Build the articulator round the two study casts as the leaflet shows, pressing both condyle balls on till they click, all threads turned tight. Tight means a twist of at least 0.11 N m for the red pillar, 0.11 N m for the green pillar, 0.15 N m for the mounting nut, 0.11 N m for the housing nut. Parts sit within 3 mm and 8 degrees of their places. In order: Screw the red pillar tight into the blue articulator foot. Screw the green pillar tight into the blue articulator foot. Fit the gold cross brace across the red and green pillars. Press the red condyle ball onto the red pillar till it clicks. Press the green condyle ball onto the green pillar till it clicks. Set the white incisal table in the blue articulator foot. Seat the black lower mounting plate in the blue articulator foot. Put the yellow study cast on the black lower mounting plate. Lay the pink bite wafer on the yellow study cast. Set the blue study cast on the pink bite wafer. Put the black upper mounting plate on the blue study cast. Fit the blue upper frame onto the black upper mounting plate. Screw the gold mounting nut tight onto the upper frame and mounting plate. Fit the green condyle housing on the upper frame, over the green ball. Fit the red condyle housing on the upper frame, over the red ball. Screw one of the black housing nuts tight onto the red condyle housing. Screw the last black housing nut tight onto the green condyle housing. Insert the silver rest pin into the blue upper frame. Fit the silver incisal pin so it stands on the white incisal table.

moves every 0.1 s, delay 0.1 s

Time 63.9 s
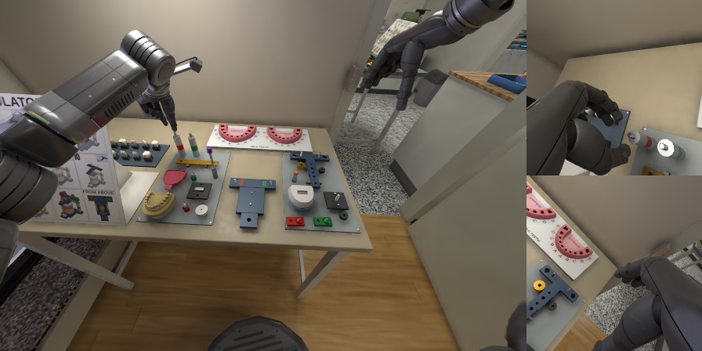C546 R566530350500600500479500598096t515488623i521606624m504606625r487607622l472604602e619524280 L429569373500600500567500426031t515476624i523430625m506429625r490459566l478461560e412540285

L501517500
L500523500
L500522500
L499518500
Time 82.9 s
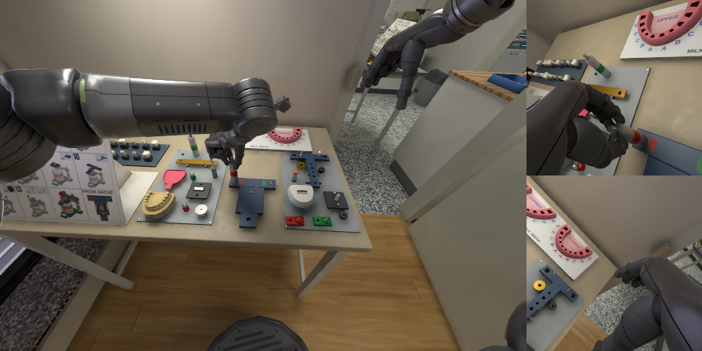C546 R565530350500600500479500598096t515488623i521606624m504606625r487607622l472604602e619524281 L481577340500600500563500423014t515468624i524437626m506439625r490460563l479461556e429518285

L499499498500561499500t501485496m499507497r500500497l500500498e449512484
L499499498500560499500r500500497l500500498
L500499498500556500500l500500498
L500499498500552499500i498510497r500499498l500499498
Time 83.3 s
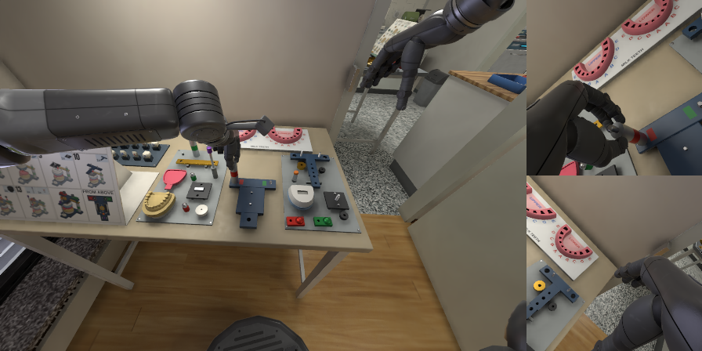C546 R566530350500600500479500598096t515488623i521606624m504606625r487607622l472604602e619524280 L481577340499600500487500401013t515467624i525437626m506439625r491460559l479460553e409523279

L500499498500549499500
L499499498500548499500e490523499
L500499498499548499500t501487496r499499499l500499499e499530505
L500498498499549499500e510543513
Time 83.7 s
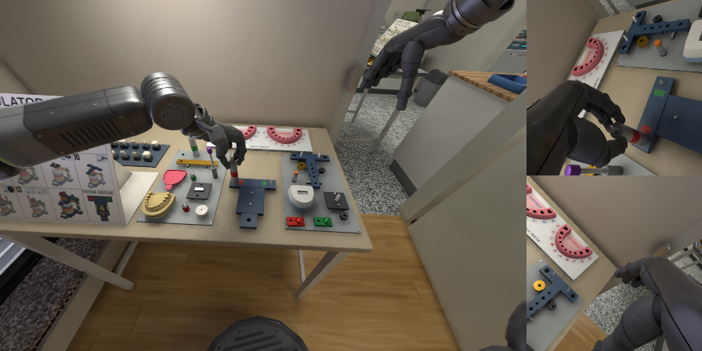C546 R566530350500600500479500598096t515488623i521606624m504606625r487607622l472604602e619524280 L481577340499600501428500430013t515466624i525437626m505439625r491459558l479459552e401532276

L500499498499551499500t501487496e522547519
L500499498499540499500t501494498i499504499m500503499
L500499497499520499500t501500500i500499500m500499500r501500501l500501501
L500499497t501501500i500498500
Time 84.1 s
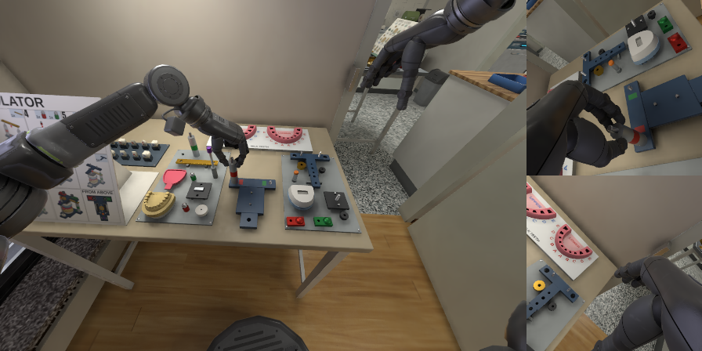C547 R566530349500600499479500598096t515488623i521606624m504606625r487607622l472604602e619524280 L481577340500600500402500481014t514468625i524437626m505439625r490459557l478458551e406546281

Lt501501500i500497500m500498500
L499499498500487500500t501501500i500497500m500498500
L499499499500467500500t500502500i500496500m500497500
L499499499500453500500t500503500i500498500m500497500
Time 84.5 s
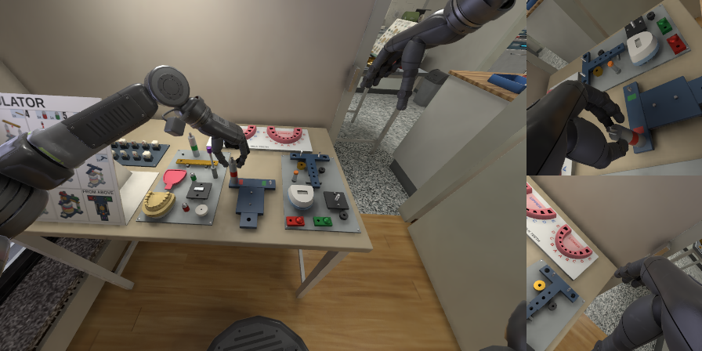C546 R566530349500600500479500598096t515488623i521606624m504606625r487607622l472604602e619524280 L481577340500600500404500472020t515470625i524434626m505436626r491459558l478459552e406546282

L500499498500450500500
L500499498500450500500i500501500r499501502l501501503
L501498498500449500500m501500500l501501504e506484502
L501498499500448499500i499501500r499501506l500501503
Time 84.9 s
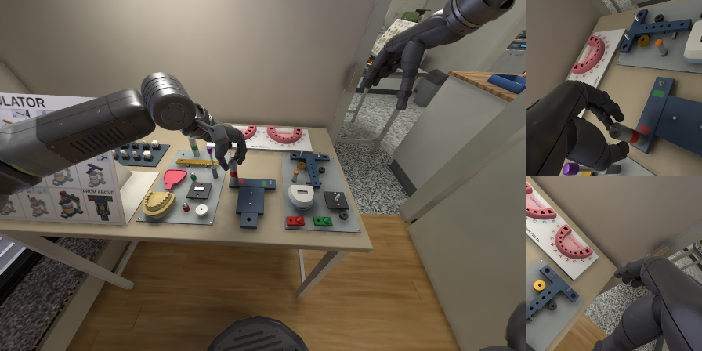C546 R566530350500600500479500598096t515488623i521606624m504606625r487607622l472604602e619524281 L481577340499600500442499418024t514473625i524433626m505433626r490459559l479460554e401540278

L501499499501445499500t501500500
L500499499500442500500r500500504l500500502
L500498499500440500500i500501500r500500502e545484519
L500498499500438501500r500500502e553484519
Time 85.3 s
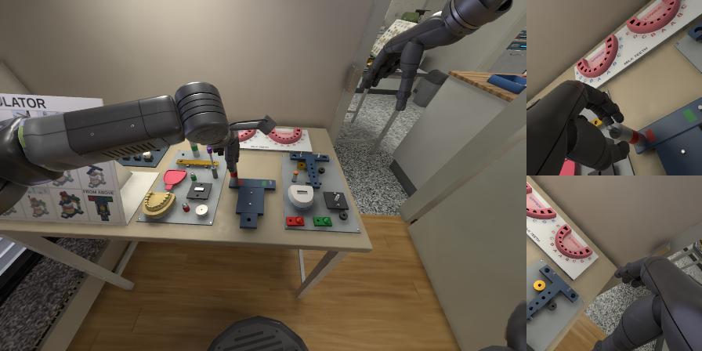C546 R566530350500600500479500598096t515488623i521606624m504606625r487607622l472604602e619524281 L481577340501600500513499401024t515473625i523434626m506434626r490460564l478461557e409535282

L500499499500439501500l500500502e558473514
L500500499499439501500t500498500i500502500m500502500e561464507
L499498499500439501500t500494500i500506500m500506500e560473504
L499497499500439500500l501500501
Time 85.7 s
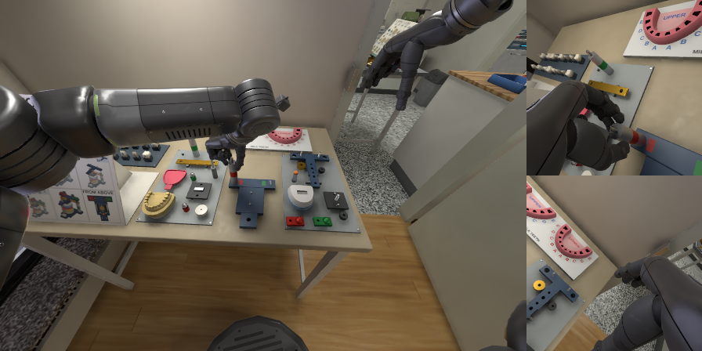C546 R566530350500600500479500598096t515488623i521606624m504606625r487607622l472604602e619524281 L481577340500600500582500442022t515472625i524435626m506435626r490460566l478461559e429525288

L500498498500454500500t500494500i500506500m500506500e540507505
L500500498499476500500t500496499i499503499m500502499
L499500498500507500500t501491497i499505498m500505497r500499498l500500499
L499500498500535500500t502486495i498508497m500507496r500500497l500500497
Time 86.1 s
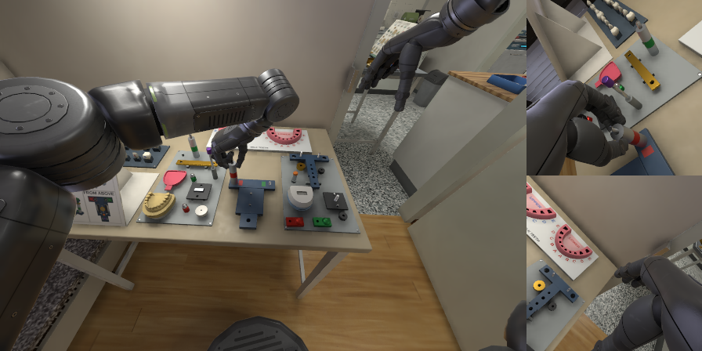C546 R565531350500600500479500598096t515488623i521606624m504606625r487607622l472604602e619524281 L481577340500600500600500490016t514469625i524438626m506438626r490460566l479461559e444525289

L499499498500554500500t502485495e459487492
L499499498500560500500r500500497
L499499498500561500500r500500497l501499498e449495487
L499499498500561500500i499509497l501499498
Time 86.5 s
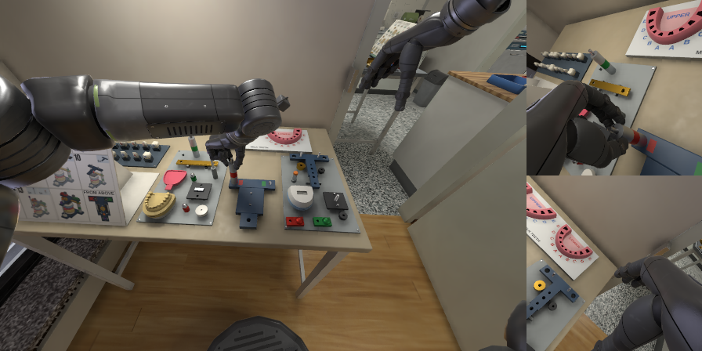C546 R565531350500600500479500598096t515488623i521606624m504606625r487607622l472604602e619524281 L481577340500600500570500428014t516468624i524438626m506439625r490460562l479461557e431521287

L499499498500560499500r500500497l501499498e447508483
L499499498500561499500l500500498
L499499498500559499500
L499499498500553499500r500499497l500500498e468521488
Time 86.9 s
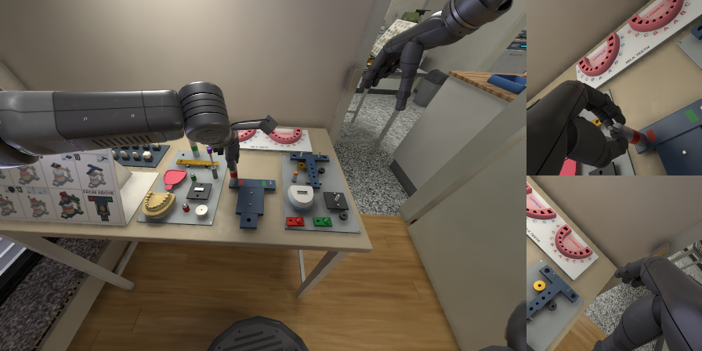C546 R566530350500600500479500598096t515488623i521606624m504606625r487607622l472604602e619524281 L481577340499600500494499400014t516467624i525438626m507438625r490460559l479460554e410523280

L500499499500549499500
L500499499500548499500
L499499499500547499500m499508497r500499499l500499499
L499498499500549499500e505533509
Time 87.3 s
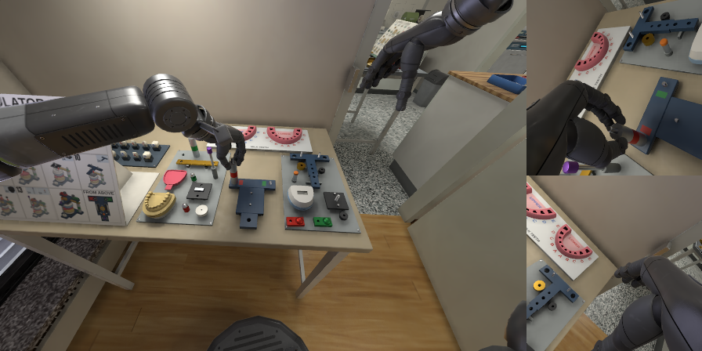C546 R566531350500600500479500598096t515488623i521606624m504606625r487607622l472604602e619524280 L481577340499600500439499420014t515467624i525438626m506438625r490459557l479460552e401531277

L500498499500550499500e517542516
L500499499500546499500m500507497r499499499l500499499
L499499498500530499500
hold
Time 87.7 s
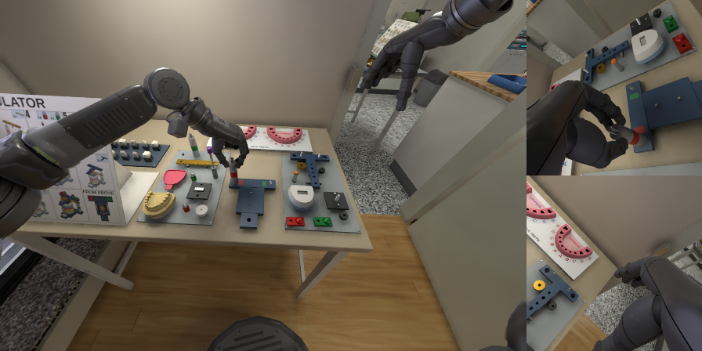C546 R566531350500600500479500598096t515488623i521606624m504606625r487607622l472604602e619524280 L481577340500600500404500473013t515468624i525439625m506439625r490458556l478458551e405545281

hold
hold
L499499498500500500500
hold
hold
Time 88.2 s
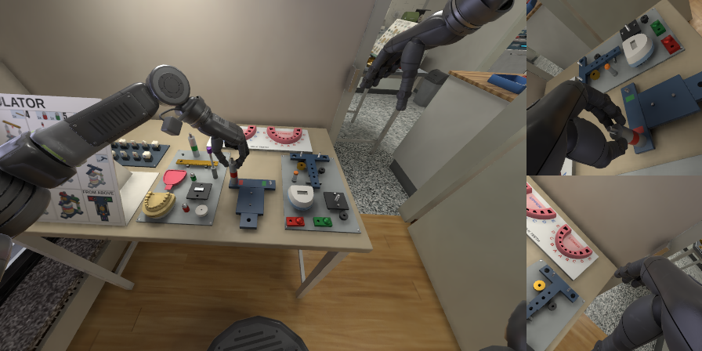C546 R566530350500600500479500598096t515488623i521606624m504606625r487607622l472604602e619524280 L481577340501600500401501485014t515468624i525439625m506439625r490458556l478458551e407546282

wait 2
Lt501493498i499504499m500503499
L499499498500498501500t500501500i500501500m500501500
Li500499500m500499500
L499499497500495501500t500501500i500498500m500498500
L498499497500479500500t500501500i500497500m500498500
L498499498500461500500t500502500i500497500m500497500
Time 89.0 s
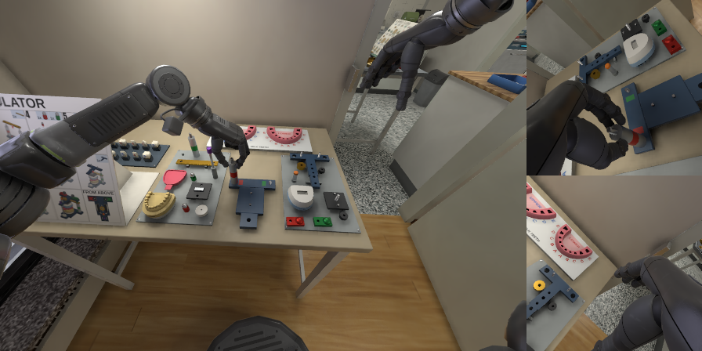C546 R566530350500600500479500598096t515488623i521606624m504606625r487607622l472604602e619524280 L481577340500600500402500482017t514470624i525438626m506437626r490458556l478458551e406546282

L498498498500451500500t500503500i500497500
L500498498500449500500m500499499
L500499499501449500500
L500499499501449500500
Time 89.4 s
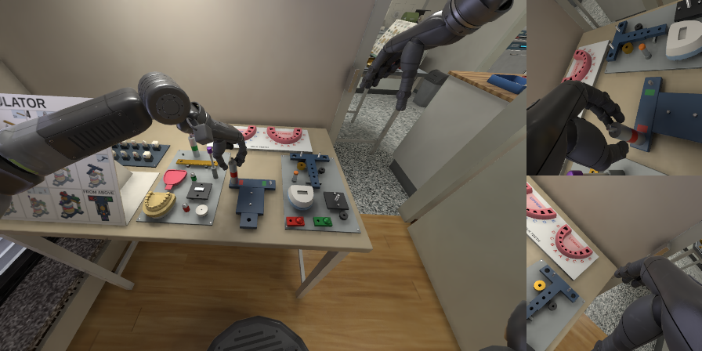C546 R566530350500600500479500598096t515488623i521606624m504606625r487607622l472604602e619524281 L480577340500600499422499437023t514472624i525434626m506433626r490458556l478458551e400540278

L500499499500447500500
L501498499500444499500
L501498499500441500500i500501500m500501500
L500498499500439500500e549487520
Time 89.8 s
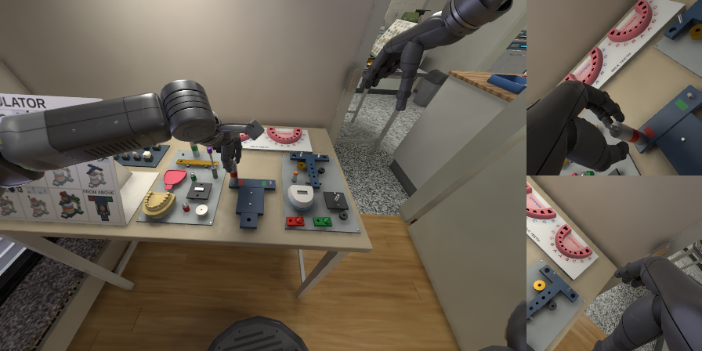C546 R566530350500600500479500598096t515488623i521606624m504606625r487607622l472604602e619524281 L481577340500600499491499400024t514473624i525434626m506433625r490458556l478458551e406533281

L500498500500439501500
L500500499500440501500r500500501l500500501e558482514
L500500498499440501500t501497500i499504500m501502500r500502510l501503509e561471507
L499498499500439501500t501495500i499506500m501504500e560475503
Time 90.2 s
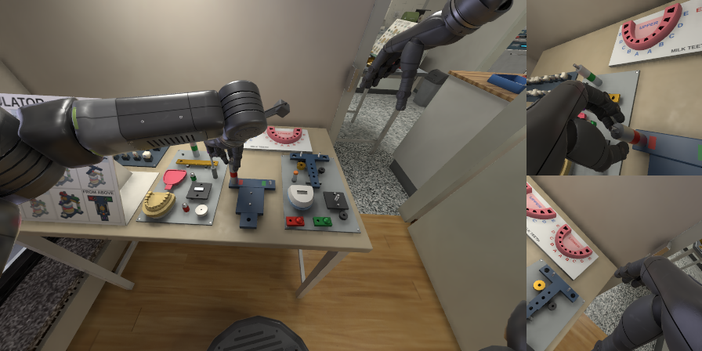C546 R566530350500600500479500598096t515488623i521606624m504606625r487607622l472604602e619524281 L481577340501600500566499425023t514473624i525434626m506434625r490458556l478458551e425528287

L500497499500443500500t501495500i499507500m501504500
L500498498500462500500t500498500i500502499m500505500
L499499498500486500500t500501500m500505500
L499499498500519500500t501494498i499506498m499502499e489492497
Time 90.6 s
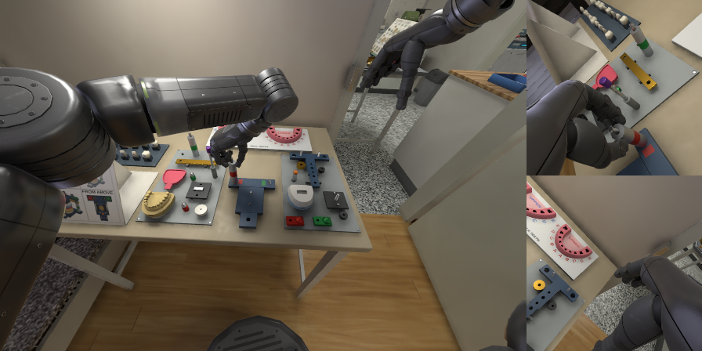C547 R565530350500600500479500598096t515488623i521606624m504606625r487607622l472604602e619524281 L481577340500600500599500488017t515470625i524438626m507438625r490460566l479461560e443523289

L499499498500544500500t502488497i498508498m499503498r500500497l500500497e470482492
L499499498500558500500l501500497
L499499498500561500500i498508498
L499499498500562500500t500488496i498510497m500503498r500500497l501499497
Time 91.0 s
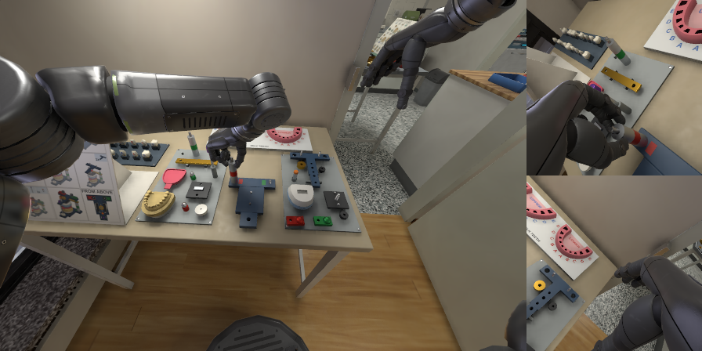C547 R565530349500600500479500598096t515488623i521606624m504606625r487607622l472604602e619523281 L481576340500600500584500446014t516469624i524438626m506440625r490460563l479461558e434518286

L499499498500562500500t500487496m500504498
L499499497500561499500t500486496i498511497r500500497e449513484
L499499497500561499500t500487496r500499497l500500498
L499499497500557499500l500500498
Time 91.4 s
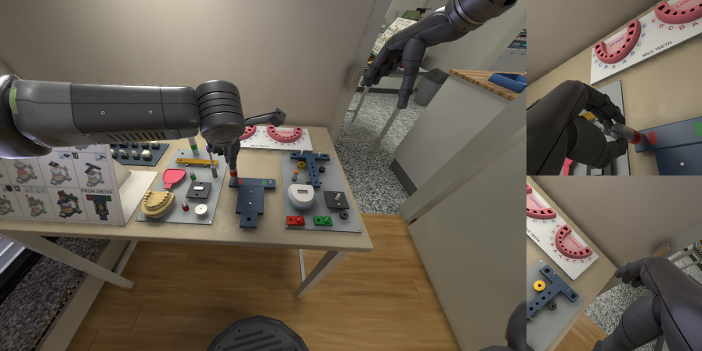C547 R566530349500600500479500598096t515488623i521606624m504606625r487607622l472604602e619524280 L481577339499600500517500401014t515467624i524438626m506439624r490460561l479460555e413520280

L499499498500552499500i498513496m500506498r500499497l500500498
L500499498500549499500
L500499498500548499500r500499498l500499498
L500499498500547499500
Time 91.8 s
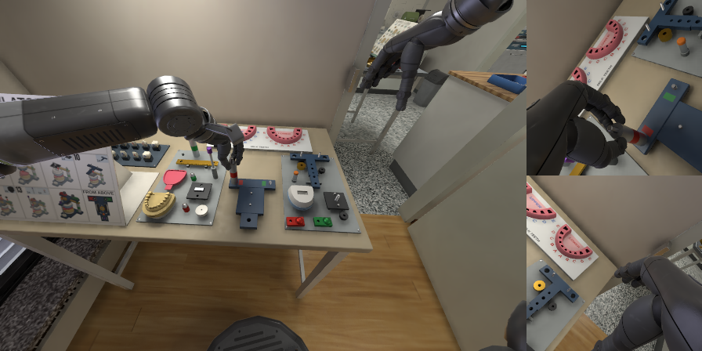C546 R566531350500600500479500598096t515488623i521606624m504606625r487607622l472604602e619524280 L481577340499600500447500415013t514467624i524437626m506438625r490459557l478460552e401530276

L500499499500549499500e510542513
L499499499499551500500t502489497i498511497r500499499e522546518
L499499498499541499500t501494499i499505499m500502499r500499500
Lt500499500i500499500m500499500r500501500
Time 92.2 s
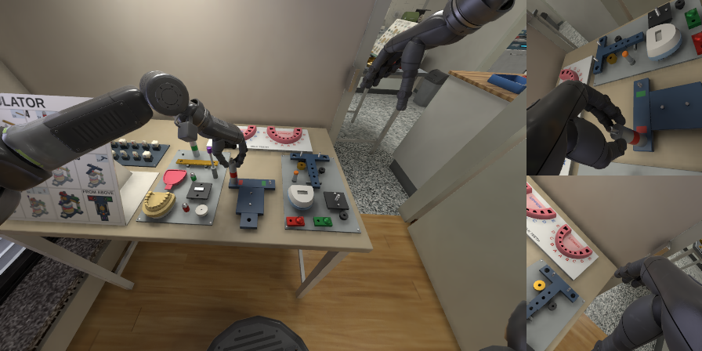C546 R566530349500600500479500598096t515488623i521606624m504606625r487607622l472604602e620524280 L481577340499600500406500465014t513468624i524439626m505439625r490458556l478459551e404544280

Lt500500499i500498500m500498500r500501500
Lt500500499i500497500m500497500
L499499498500487500500t501501500i500497500m500498500
L499500499500468501500t501502500i500497500m500497500
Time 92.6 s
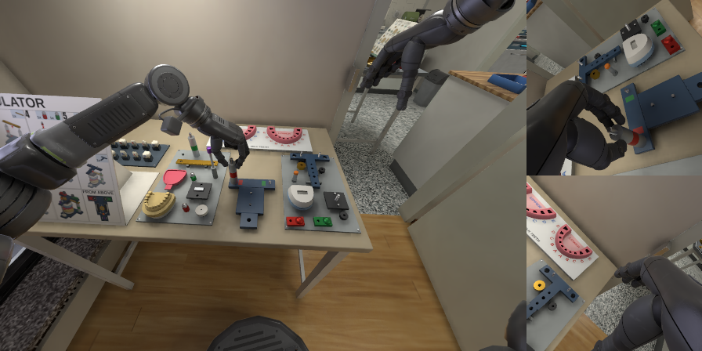C546 R566530349500600500479500598096t515488623i521606624m504606625r487607622l472604602e619524280 L481577340500600500401500483018t513470624i524437626m505436625r490459556l478459551e407547282

L499499499500454500500t501503500
L500498498501449500500t500501500
L500498498501449499500t501501500i500498499m500501500r500502502l500500503
L501498499500449499500i500499499m501501500r500501506l500501503e506476501
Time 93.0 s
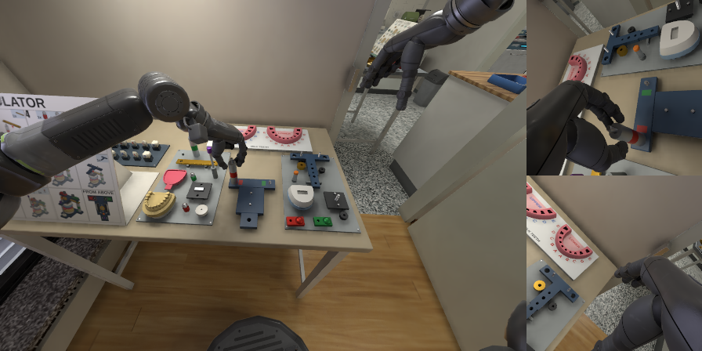C546 R566530350500600500479500598096t515488623i521606624m504606625r487607622l472604602e619524281 L480577340499600500423499436023t513472624i524434626m505434625r490459556l478459551e401542278

L500499499500448499500i500500499l501502506
L501498499500448500500r500500504
L501499499500449500500r500500502l501501504
L500498499500448500500r500500504l500500503e539485517
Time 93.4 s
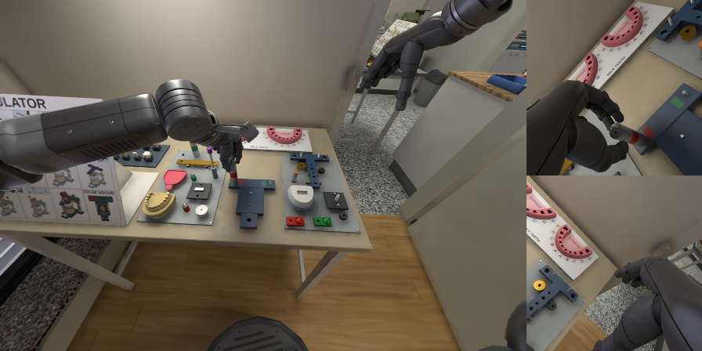C546 R566531350500600500479500598096t515488623i521606624m504606625r487607622l472604602e619524281 L481577340500600500482500402023t514472624i524434625m506434625r490460562l479461556e405535280

L500499499500448500500t501496500i500504500m500505500
L500498499500448501500
L500499498500460501500i500504500m500505500
L500499498500479501500t500501500i500505500m500500499
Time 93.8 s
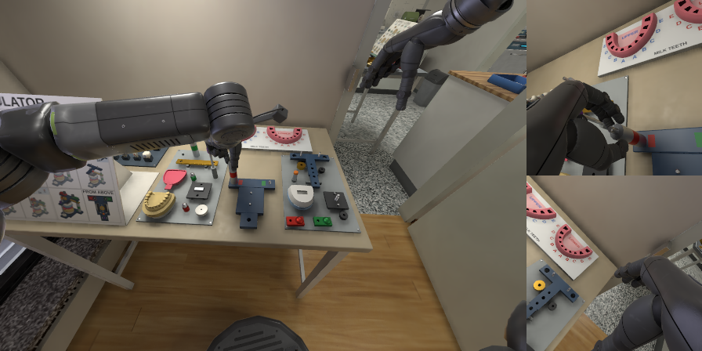C546 R566530350500600500479500598096t515488623i521606624m504606625r487607622l472604602e619524281 L481577340501600500549500413018t515470624i524436625m506437626r490460566l478461559e420530286

L499500498499505500500t500499500i499501500m500503499e499497499
L499500498499530500500t501493498i499503499m500506498r500500499l500500499
L498499497499546500500t501488497i499505498m499508498r500500497l501500497
L499499498500551500500t501487496i499507498m499508497
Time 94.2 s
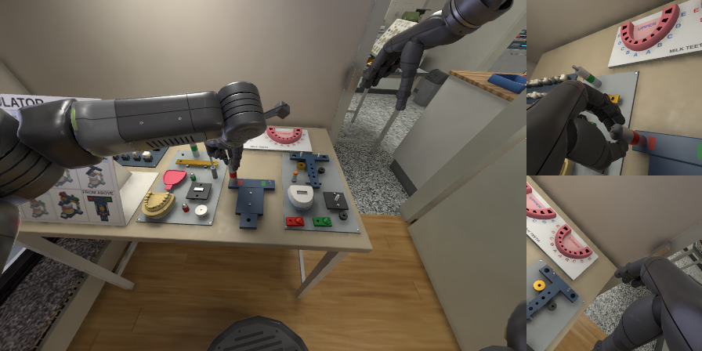C546 R565530350500600500479500598096t515488623i521606624m504606625r487607622l472604602e619524281 L481577340500600500551500414016t515469624i524437626m506438626r490460566l478461559e420530286

L499499498500552500500r500500497e461512484
L499499498500552499500m500507497r500500497l501500498
L499499498500552499500t499489497l501500498
L499499498500552499500r500500497l500500498
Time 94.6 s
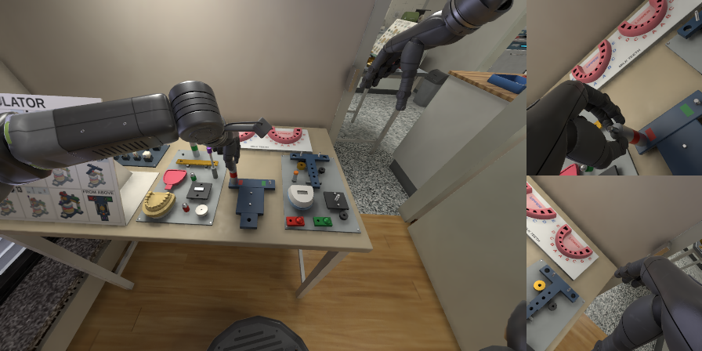C546 R566530350500600500479500598096t515488623i521606624m504606625r487607622l472604602e619524281 L481577340499600500484500401014t516467624i524437626m506439625r490460562l479461556e405534280

L499499498500550499500r500500497l500500498
L499499499500549499500
L499499499499550499500r500499498l500499498
L500499499499552500500e519516512
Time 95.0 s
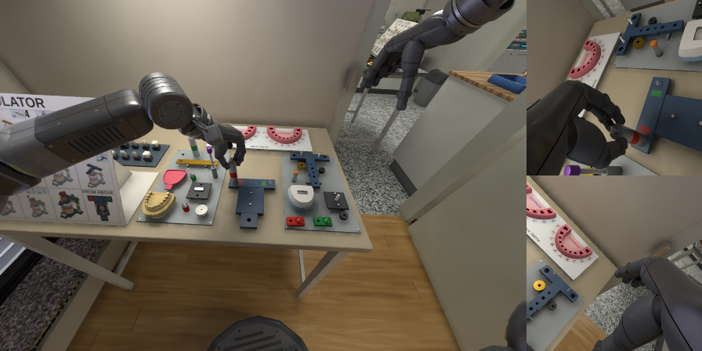C546 R566530350500600500479500598096t515488623i521606624m504606625r487607622l472604602e619524280 L480577340499600500426500433014t515467624i524438625m506438626r491460559l479461554e400541278

L500499499500544499500
L500499498500525499500r499499499l500499499
Lt499491497i499505498m500506497
Lt499492498i499504499m500505498r499499499l500499499
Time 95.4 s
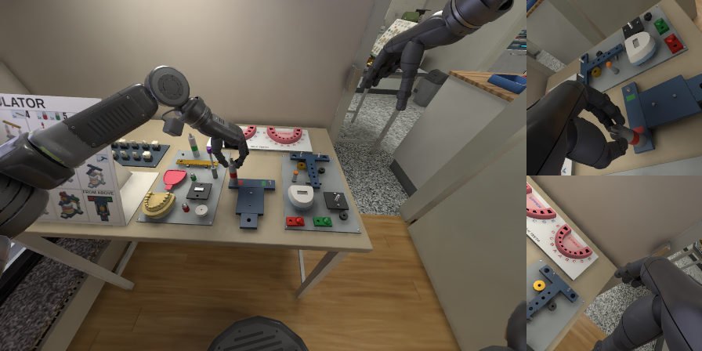C546 R566530350500600500479500598096t515488623i521606624m504606625r487607622l472604602e619524280 L480577340500600500401500483014t515468624i524438625m506439625r490459558l479460552e407547282

Lt500491497i499504498m500506497r500499499l500499499
Lt501492498i499504499m500505498
Lt500497499i500501499m500502499
L499499498500499500500t500501500i500499500m500499500r500501501l500501501
Lt500501500i500499500m500499500
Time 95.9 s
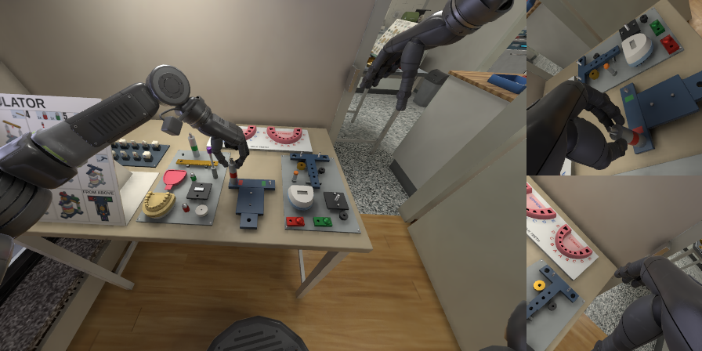C546 R566530350500600500479500598096t515488623i521606624m504606625r487607622l472604602e619524280 L481577340500600500401500484015t514469624i524438625m506438625r490458556l478458551e407547282

L498499498500496500500t500502500i500498500m500498500
L498499498500481500500t500502500i500498500m500498500
L498499498501463500500i500498500
L499498498501453500500e481480487
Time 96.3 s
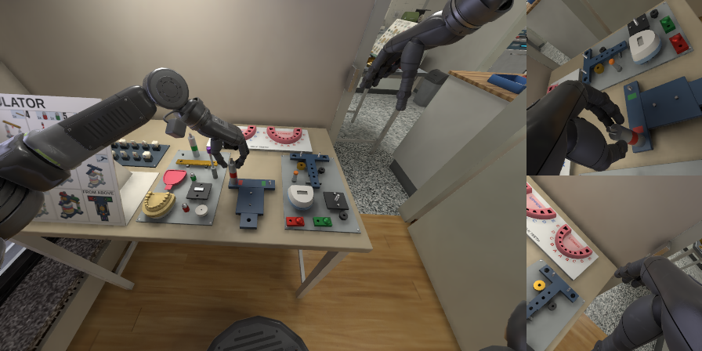C546 R566530350500600500479500598096t515488623i521606624m504606625r487607622l472604602e619524280 L480577339500600499403500474020t513471624i524436625m506435626r490459557l478459552e405546281

L500498498501450500500
L500498498500450500500m500501499e498482497
L500499498500449499500
L500499499500448499500
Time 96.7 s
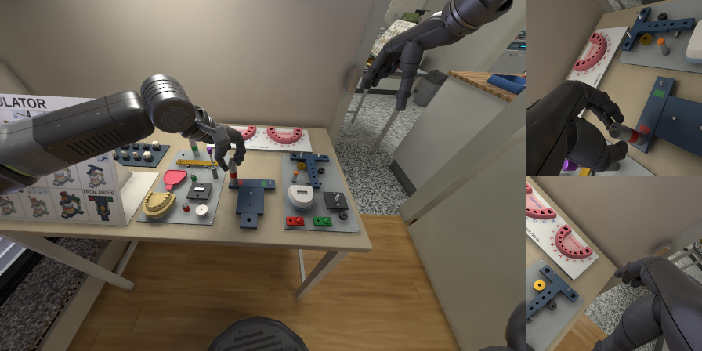C546 R566530350500600500479500598096t515488623i521606624m504606625r487607622l472604602e619524281 L480577339499600500445499416022t513471624i524434625m506434626r490459557l478459552e400539278

L500499499500446500500m500502499
L500498499500442500500e538480517
L501498499501441500500m500501500
L500498499501441501500i500502500
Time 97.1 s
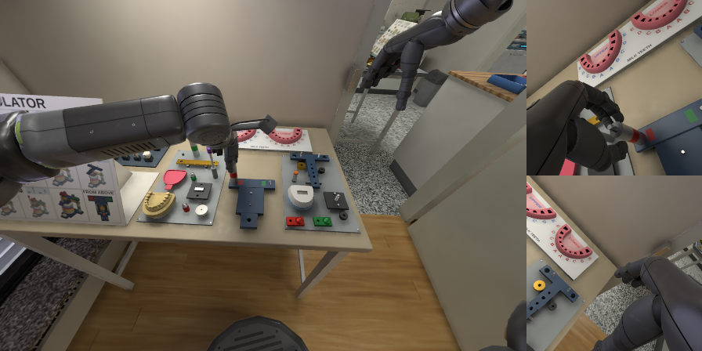C546 R566530350500600500479500598096t515488623i521606624m504606625r487607622l472604602e619524281 L481577339500600499507499400022t513472624i524434625m506435625r490459557l478459552e409533282

L501500499500441501500e555484515
L500500499499443500500e557471508
L500498499500460500500e543472502
L499497498500480500500
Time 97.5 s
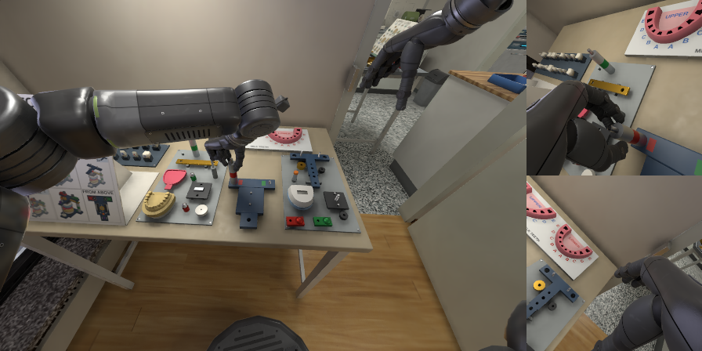C546 R566530350500600500479500598096t515488623i521606624m504606625r487607622l472604602e619524281 L481578339500600500581500441021t513472624i524435625m506435625r490459557l478459552e429526287

Le508493499
Li500500499
hold
Lt502499500i500502500m501501500r500501509l501502508
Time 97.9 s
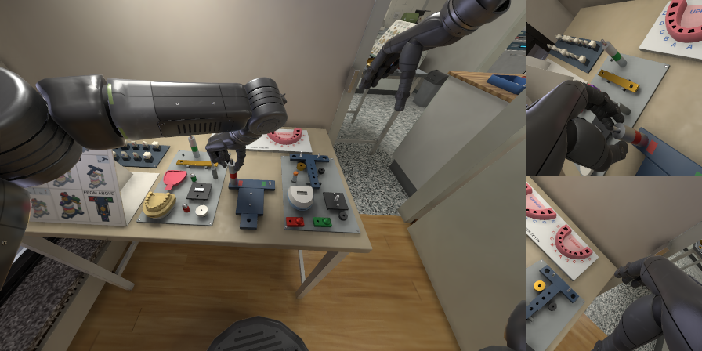C546 R565531350500600500479500598096t515488623i521606624m504606625r487607622l472604602e619524281 L480578340500600500586500449021t513472624i524435625m506435625r490459557l478459552e434521287

Lt502496500m501504500
Li500498500l501501506
Lt500496500m500504500
Lt500499500i499502500m500501500
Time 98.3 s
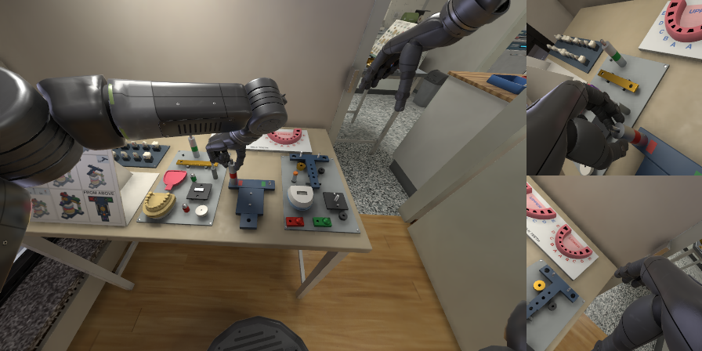C546 R565531350500600500479500598096t515488623i521606624m504606625r487607622l472604602e619524281 L480578340500600500586500449017t515469624i524435625m507438625r490460566l479461559e434521287

Lt501490497i499508499m499505498r500499498l500500498
Lt501489497r500500497
Lt501487496i499508498m499506497l501500497
Lt502485495i499508497m500507497r500500497
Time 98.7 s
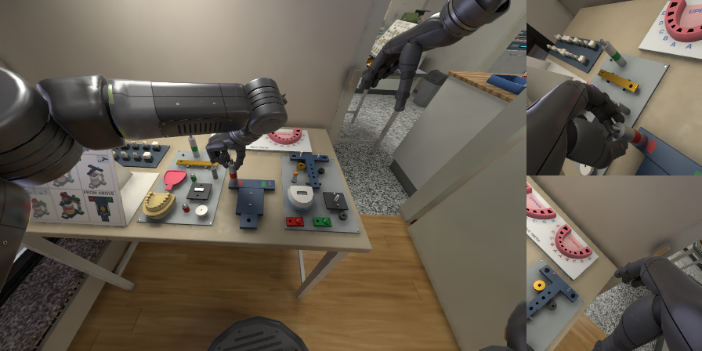C546 R565531350500600500479500598096t515488623i521606624m504606625r487607622l472604602e619524281 L480578340500600500586500449014t515467624i524436625m506440625r490460564l479461558e434521287

Lt502484494i498509497r500500497l501499497
Lt502483494i498510497m500507497r500500497
Lr500500497l500500498
L500498499500505500500r500500497l500500498
L499499499500516500500
L499499499500525500500
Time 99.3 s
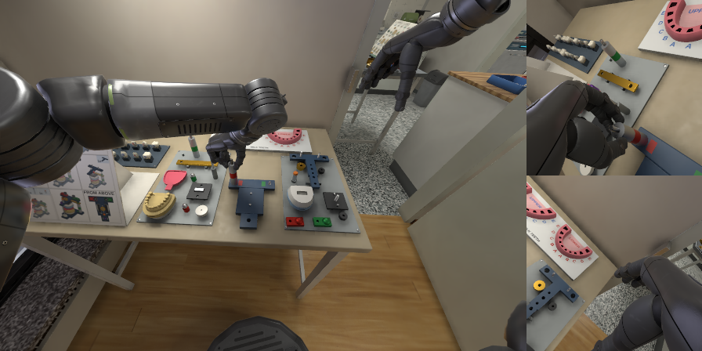C546 R565531350500600500479500598096t515488623i521606624m504606625r487607622l472604602e619524281 L481578340500600500585500447013t515467624i523436625m506440624r490460559l479460554e433521287

L499498500500529500500r500499498l500499498
L499498500500530500500
L499499500500530499500
L499499500500530499500t501482494i499511497m500507497r499499499l500499499e473500491
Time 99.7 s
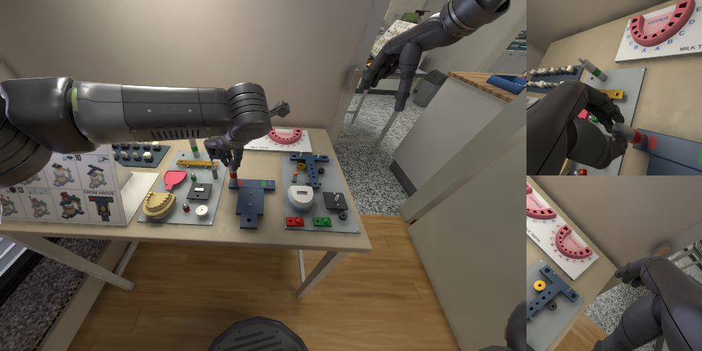C546 R565531350500600500479500598096t515488623i521606624m504606625r487607622l472604602e619524281 L480578340499600500561500420013t515467624i523437625m506440624r490459557l479459552e425521285

L499498500500530499500t501483494i499510497
L500498500501530500500t501480493i499511497m500507497r499498499
L500498500501530500500t501481494
L500498500500530500500t500480493
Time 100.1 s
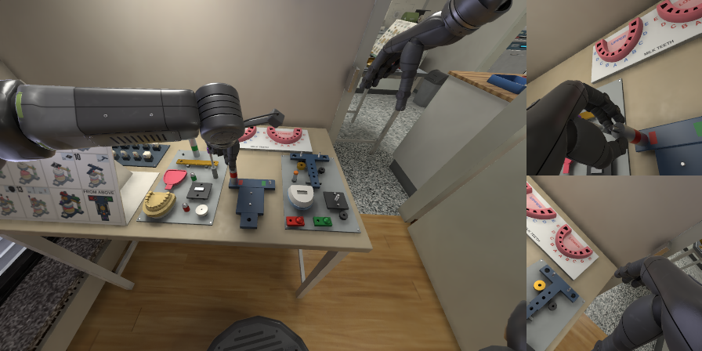C546 R566530350500600500479500598096t515488623i521606624m504606625r487607622l472604602e619524281 L480577340500600500524500403013t516467624i524437625m506441624r490458556l478458551e414521281

L500499500500530499500t499478492i498513496m500508497
L500499500500526499500t498476490i497515495m500508496
L501499500500520499500e488506495
L501498500500514500500t496476490m500507497
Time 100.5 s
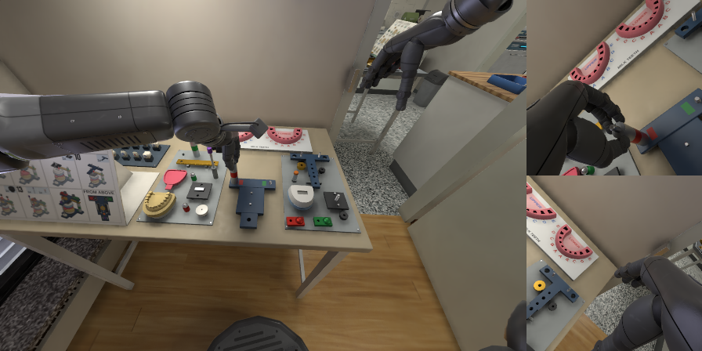C546 R566530350500600500479500598096t515488623i521606624m504606625r487607622l472604602e619524281 L480577340500600500485500401012t519467624i524436626m506442624r490457556l478458551e406526278

L500499499500500500500t495476490
hold
hold
Lt494476490
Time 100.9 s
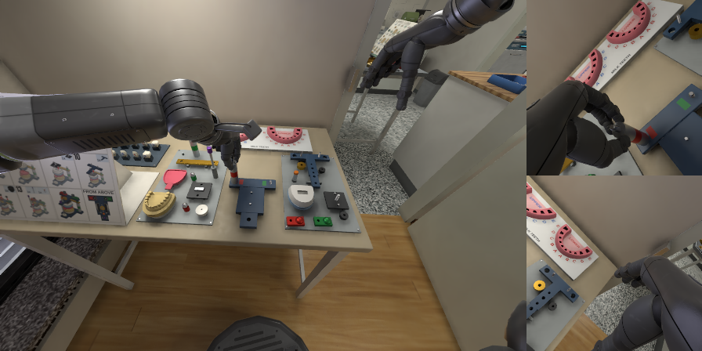C546 R566530350500600500479500598096t515488623i521606624m504606625r487607622l472604602e619524281 L480577340499600500479500402012t519467624i523436626m506443624r490457556l478458551e405526278

hold
Lt496477491i499515495m500506497
Lt496489497i500507498m500503499
Lt501500500i499500500m500499500
Lt500501500i499499500
Lt500501500i499498500m500498500
Lt500502500i500498500m500497500
Lt500503500i500497500m500496500
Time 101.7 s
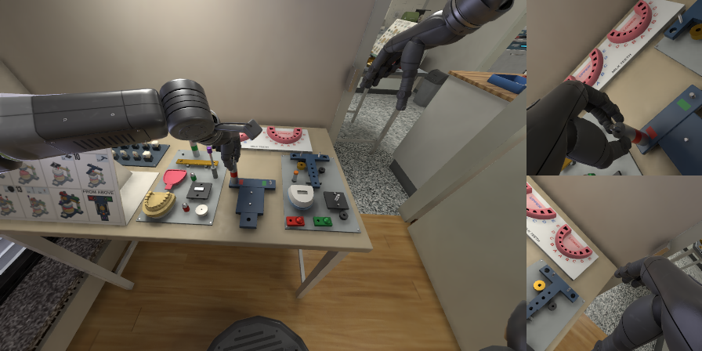C546 R566530350500600500479500598096t515488623i521606624m504606625r487607622l472604602e619524281 L480577340500600500480500402016t519469624i523434626m505441624r490457556l478458551e405525278

Lt498506500i500496500m500491501r500502503l500501501
Lt497505500i500498500m501491501r500502506l501502506
Lt497503500m501495501r500501505l500501504
Lt498501500i501501500r500500503l500501503
